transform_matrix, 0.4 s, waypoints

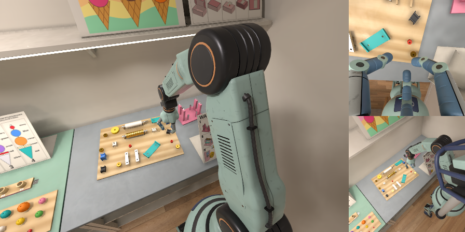R 471 14 170, -1 0 -100, -46 -89 1, 36, tips 0 -40 147, 16 9 147, -16 9 147. Base. Camera 44 178 754, 63 -28 -73, -40 -91 0
matrix: 0.886 -0.463 -0.007 0.471 -0.463 -0.886 -0.005 0.014 -0.004 0.007 -1.000 0.170; gripper: 0.036; thumb: 0.000 -0.040 0.147; index: 0.016 0.009 0.147; middle: -0.016 0.009 0.147
base: 0.000 0.000 0.000

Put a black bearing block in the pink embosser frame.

matrix: 0.887 -0.463 -0.004 0.469 -0.463 -0.887 -0.006 0.014 -0.001 0.007 -1.000 0.171; thumb: 0.000 -0.039 0.147; index: 0.016 0.010 0.146; middle: -0.016 0.010 0.146
base: 0.018 0.004 -0.028
